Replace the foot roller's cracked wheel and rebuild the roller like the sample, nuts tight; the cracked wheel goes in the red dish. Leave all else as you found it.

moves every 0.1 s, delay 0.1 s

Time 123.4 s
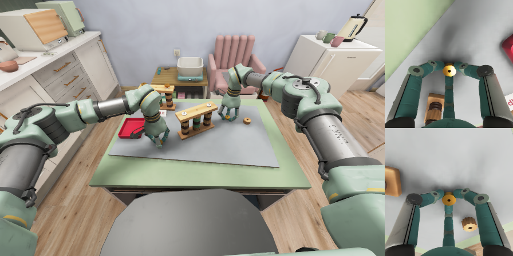C547 R547626389500600500598500522023t500480646i517509647m483509646e572551324 L462626347500600500404500529024t500521645i517491646m483491645e402563309

R500499498t500497500i503502500m497502500 L500499499t500503500i503498500m497499500
Rt500496500i504502500m496502500 L500498499t500503500i504498500m496498500
R500494498500501500500t500491500i508505500m492504500 L500494499500501500500t500508500i509495500m492496500
R500478498500503500500t500481500i517510500m483510500 L500481499501505500500t500516501i515491501m485491501
R500458498500507500500t500474500i523514500m478513500 L500466499501510500500t500524501i521488500m480487501
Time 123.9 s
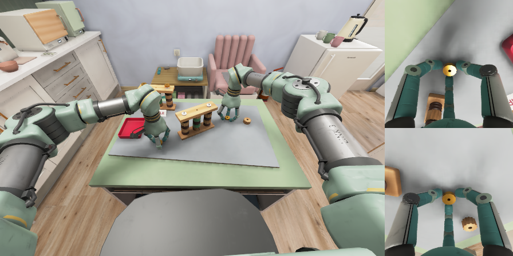C547 R547625389500600500598500521041t500471647i524514646m475514646e572550323 L462624347500600500405500531042t500530646i525486646m475487646e402562309

R500441497500512500500t500477500i521512500m480512500 L500454498501516500500t500521501i519488500m481488501
R500433497500517500500t500487500i513508500 L500450498500520500500m487492500
R499431496500520500500 L500449498500523500500t500506500m493496500
R496432496500521500500 L500450499500524501500
R487438492500522500500 L502451500500524501500
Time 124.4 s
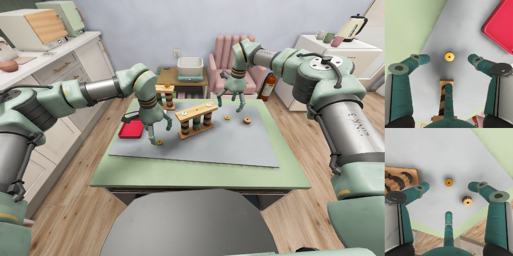C547 R547598388500600500600500498086t500449647i544525647m456525646e573535322 L462605347500600501417500556085t500551647i543475646m456475647e401547310

R477447487500523500500 L504453501500524500500
R464461480500524500500 L508457502500524500500
R454475476500523500500 L511462504500524500500
R446489472500521500500 L517469506500524500500
R444499472500519500500 L521475510500524500500
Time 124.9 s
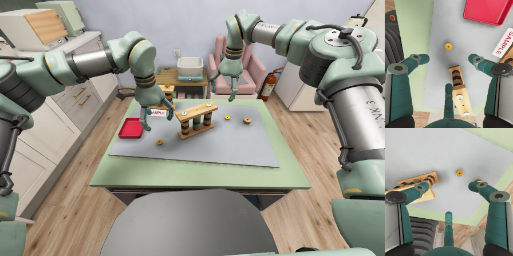C547 R532583382500600500594500465086t500449647i544526647m456525646e569524321 L465587348500600500442500581086t500551647i544474646m456475647e406534310

R453509476500518500500 L528482512500525500500
R467516483500517501500 L532487515500524500500
R483515490499512501500 L540493518500524500500
L546497521500523500500
L546502520501523500500
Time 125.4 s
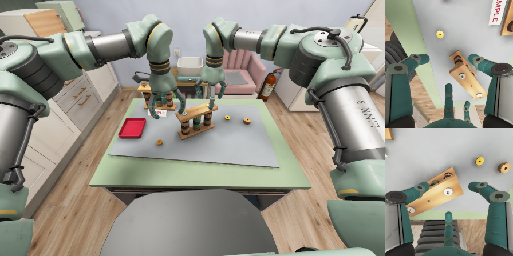C547 R518588375500600500584500446086t500449647i544526647m456525646e565526322 L480583355500600500474500597086t500551647i544474646m456475647e422528315

L539506517501523500500
L526511511501521500500
L515514506501518500500
R499498498 L506511502501512500500
L501506500
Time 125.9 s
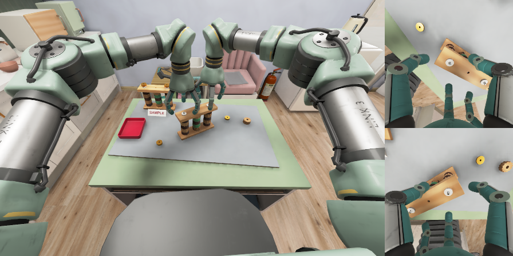C547 R518588375500600499584500446086t500449647i544526647m456525646e565526322 L491587360500600500503500600086t500551647i544474646m456475647e434530318

hold
R500499498
R500499498 L500499499500500500500
hold
hold
R500506499t500504500i496498500m504498500 L499506498t500496500i496503500m503502500
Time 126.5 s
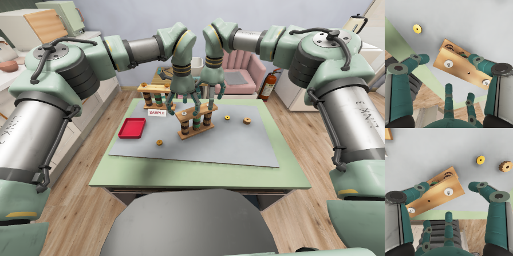C547 R518588375500600500584500446086t500449647i544526647m456525646e565526322 L491588361500600500505500600086t500551647i544474646m456475647e435530318

R500514499t500505500m505498500 L499513498t500495500m504502500
R500520499t500505500 L499519499t500495500i496503500
R500519499t500505500i496497500m504498500 L499518499t500495500i496503500m504503500
R500513499t500505500i496497500m504497500 L500512499t500495500i496502500m504503500
R500506498501500500500t500505500i496497500m504497500 L500506498t500495500i496502500m504503500
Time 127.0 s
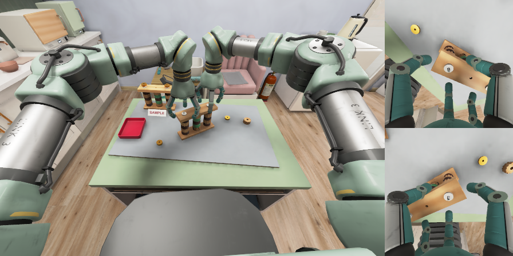C547 R518594375500600499584500446075t500455647i540523647m461523646e566530322 L491594361500600500505500600074t500545647i539478646m460477647e434534318

Rt500505500i496498500m504497500 L500502498t500495500i496502500m505502500
R499500498t500505500i495498500m504498500 Lt500495500i496502500m505502500
R499500498t500505500i495498500m504498500 L499500499t500495500i496502500m505502500
R499501499t500505500i495497500m504498500 L499500499t500495500i496502500m505503500
Rt500499500i496497500m499500500 Lt500501500i496502500m500501500
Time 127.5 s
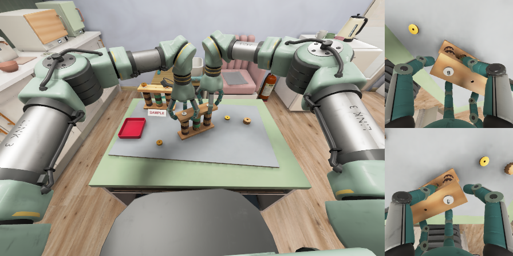C547 R518595375500600500584500446062t500462647i534520647m466520647e566531323 L491595361500600500504500600062t500539647i534480646m466480647e434535319

R500500498t500501500i499499500m501499500 Lt500498499i499501500m502502499
Rt500505499i495497499m505496499 Lt500495499i495503499m507505498
Rt500509498i491495498m510493498 Lt500490498i491505498m511507497
Rt500511497i488494496m512492497 Lt500490498i489506497m512508497
R500498498
R500493498 L500493498i490506497
